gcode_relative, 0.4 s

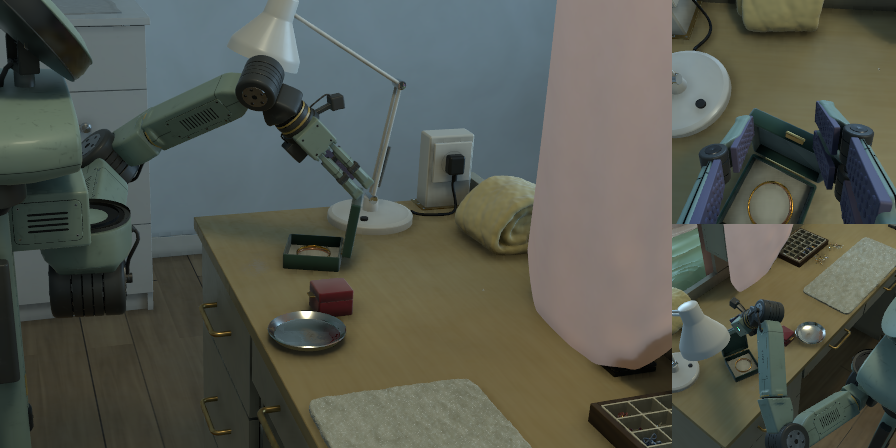R 693 153 905, 69 4 -73, 6 -100 0, 50. Camera 125 -1424 1464, 30 88 -36, 95 -31 4

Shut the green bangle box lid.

G91 G1 X-11.4 Y4.2 Z-2.6 A0.0 B0.0 C0.0 S49.7
